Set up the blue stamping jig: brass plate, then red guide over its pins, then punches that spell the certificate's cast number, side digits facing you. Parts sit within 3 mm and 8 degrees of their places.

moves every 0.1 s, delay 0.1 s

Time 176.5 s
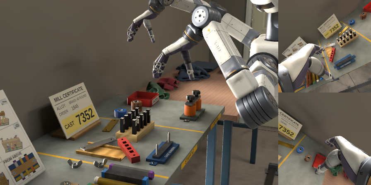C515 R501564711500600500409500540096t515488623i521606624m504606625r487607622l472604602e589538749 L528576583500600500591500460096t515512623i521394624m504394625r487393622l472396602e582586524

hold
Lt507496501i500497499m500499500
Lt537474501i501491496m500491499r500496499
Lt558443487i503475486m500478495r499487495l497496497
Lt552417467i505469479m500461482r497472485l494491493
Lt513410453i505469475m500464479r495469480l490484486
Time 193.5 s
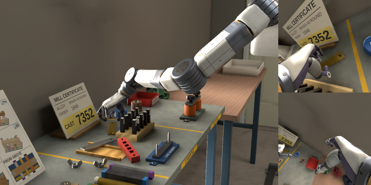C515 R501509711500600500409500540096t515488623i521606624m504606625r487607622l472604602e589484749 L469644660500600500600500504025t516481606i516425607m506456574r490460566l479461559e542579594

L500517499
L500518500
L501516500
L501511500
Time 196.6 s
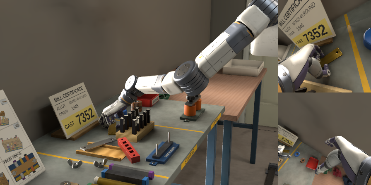C515 R501509711500600500409500540096t515488623i521606624m504606625r487607622l472604602e589484749 L469652659500600500600500502016t517475607i518433608m506456563r490459557l478459551e544582596

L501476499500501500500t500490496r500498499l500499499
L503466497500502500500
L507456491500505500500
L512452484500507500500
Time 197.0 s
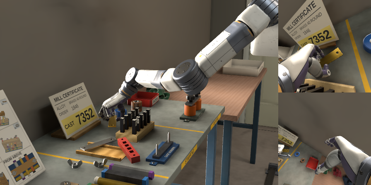C515 R501509711500600500409500540096t515488623i521606624m504606625r487607622l472604602e589484749 L470642659500600500600500501016t517475607i518433608m506455563r490457556l478458551e543580592

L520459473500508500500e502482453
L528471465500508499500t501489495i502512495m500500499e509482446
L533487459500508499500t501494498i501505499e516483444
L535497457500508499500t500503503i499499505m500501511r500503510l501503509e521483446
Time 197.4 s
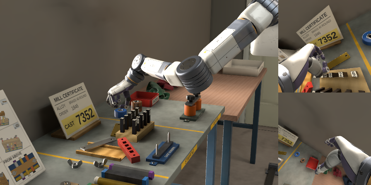C515 R501509711500600500409500540096t515488623i521606624m504606625r487607622l472604602e589484749 L480626645499600500599501488000t518464603i520445603m506455563r490457556l478458550e545572569

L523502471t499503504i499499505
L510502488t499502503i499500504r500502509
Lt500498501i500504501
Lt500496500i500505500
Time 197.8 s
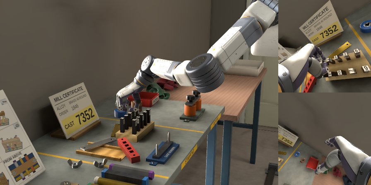C515 R501509711500600500409500540096t515488623i521606624m504606625r487607622l472604602e589484749 L486627637500600500599500484001t517466606i519445608m506457573r490460566l479461559e549569560

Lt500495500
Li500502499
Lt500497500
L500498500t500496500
